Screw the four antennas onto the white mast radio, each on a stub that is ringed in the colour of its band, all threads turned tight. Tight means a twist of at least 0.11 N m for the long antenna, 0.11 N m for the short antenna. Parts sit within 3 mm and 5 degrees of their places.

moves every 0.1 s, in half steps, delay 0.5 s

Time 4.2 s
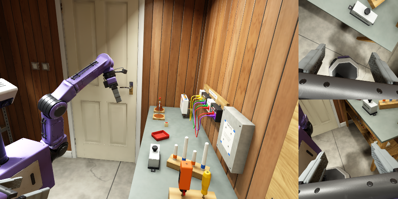C518 R419602338528549582595500468094e343616252 L456578471533594496524487404094e394571417

hold
R500498500 L500498500
R500492500e500492500 L500492500e500492500
R500484500e500484500 L500484500e500484500
R500472500e500472500 L500472500e500472500
R500464500e500464500 L498464501e499464498
R500454500e500454500 L500454500e500454500
R500446500e500448500 L500446500e499448503
R500438500e503442501 L500438500e498444507
R498436501e503442501 L500436500e496444508
R498440501e503444501 L500440500e499446504
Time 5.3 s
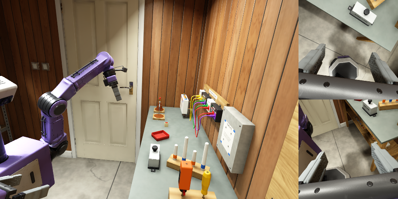C518 R419600338528549582595500468094e343614252 L456576471533594496524487404094e394568417

R500446500e500448500 L500446500e500446500
R500446500e500446500 L500446500e500446500
R500446500e500446500 L500446500e500446500
R500446500e500446500 L500446500e500446500
R500446500e500446500 L500446500e500446500
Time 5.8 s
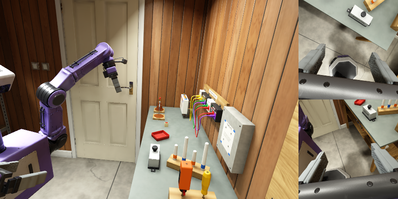C518 R419587338528549582595500468094e344603253 L456563471533594496524487404094e393558418

R500448500e500446500 L500448500e501446497
R500446500e500446500 L500446500e500446500
R500448500e500446500 L500448500e500446500
R500446500e500446500 L500446500e499446503
R501446502e500446500 L500446500e500446500
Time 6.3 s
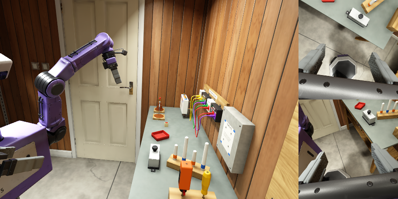C518 R419575338528549582595500468094e344592253 L456552471533594496524487404094e393546419

R501448502e500446500 L500448500e502446499
R500446500e500446500 L500446500e500446500
R500448500e500448500 L500448500e500446500
R500446500e500448500 L500448500e500448500
R498450501e500450500 L498450501e501448497
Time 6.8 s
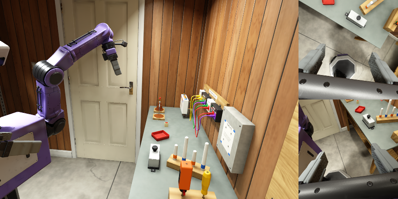C518 R419565338528549582595500468094e344580253 L456541471533594496524487404094e393535418

R498448501e500448500 L500448500e502448499
R500446500e500446500 L500446500e500446500
R500444500e500446500 L500444500e501446502
R500446500e500446500 L500444500e501446502
R500448500e500448500 L500446500e500446500
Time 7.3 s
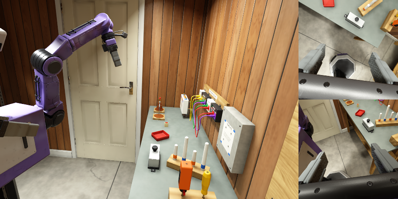C518 R420554338528549582595500468094e344569253 L456530471533594496524487404094e393524418

R500446500e500446500 L500446500e500446500
R500446500e500446500 L500446500e500446500
R500446500e500446500 L500448500e500446500
R500448500e500446500 L500448500e500446500
R500448500e500446500 L501448502e500446500
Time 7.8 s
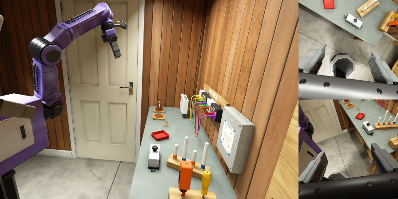C518 R419543339528549582595500468094e344558253 L456519471533594496524487404094e393513419

R500448500e500446500 L500448500e501446497
R500450500e497448499 L500452500e502448495
R500458500e497452499 L500458500e503450490
R500468500e497462499 L500468500e504460492
R500478500e497474499 L498478501e502474495
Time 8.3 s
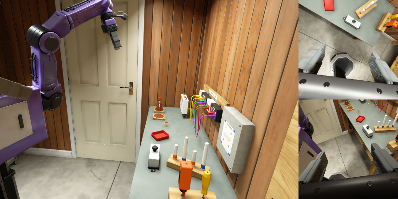C518 R419532338528549582595500468094e344546253 L456508471533594496524487404094e393501418

L498488501e499488498
hold
hold
hold
L500498500
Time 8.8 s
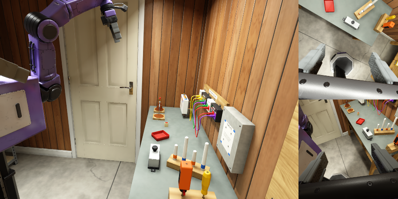C518 R419522339528549582595500468094e343536252 L456498471533594496524487404094e394491417

B500500504
B500500511
B500500521
B500500530
L499500504 B500500539
R501498504 B500500547
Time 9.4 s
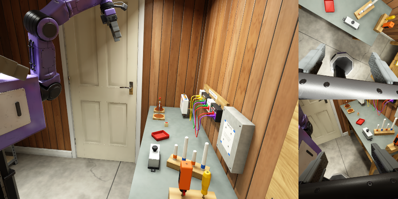C518 R419521339528549582595500468094e343534252 L456497471533594496524487404094e394489417

B500500555
L499500503 B500500562
B500500568
R499500503 B500500573
L499500503 B500500578
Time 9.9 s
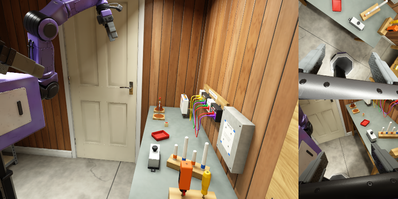C518 R424521346520549585597500477094e354534253 L447497482534594499534487407094e391489421

R499500503 B500500582
B500500584
B500500586
B500500587
L497498499 B500500587
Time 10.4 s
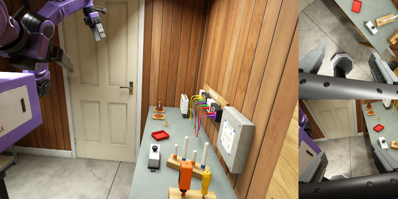C518 R430520364502549587600500498094e383534259 L425497502533594506552487416094e382489432

B500500586
B500500584
B500500581
B500500576
B500500571
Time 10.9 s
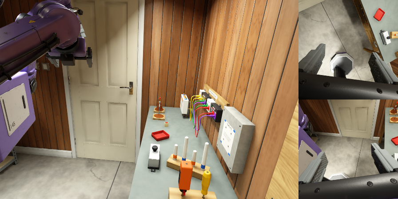C518 R432521395473549583595500531094e419534278 L382497523529594517577487437094e366489442

B500500565
L502500499 B500500559
B500500552
B500500544
R501500497 B500500535
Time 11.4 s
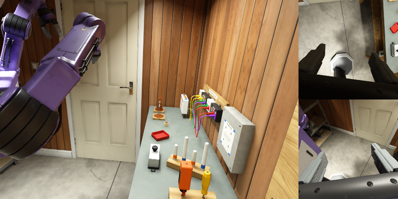C518 R425521421451549572582500557094e447534305 L341497529523594524592487462094e348489447

B500500526
B500500517
L504498499 B500500508
B503500502
B508500500
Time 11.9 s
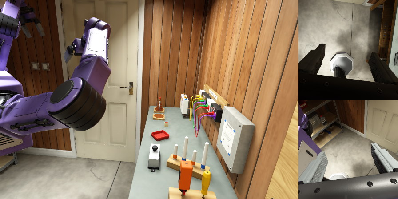C518 R418520435439549562571500570094e461534328 L316497527519594528597487479094e336489447

B516500500
B524500499
R506502506 B531500499
B538500499
B545500500
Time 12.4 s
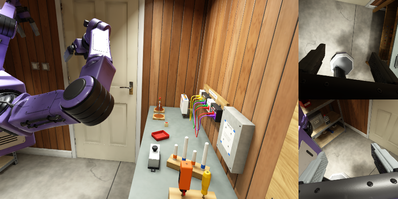C518 R415520439435549558567500574094e464534335 L308497525517594529598487484094e333489447

B551500500
B556500500
B560500500
B565500500
B569500500
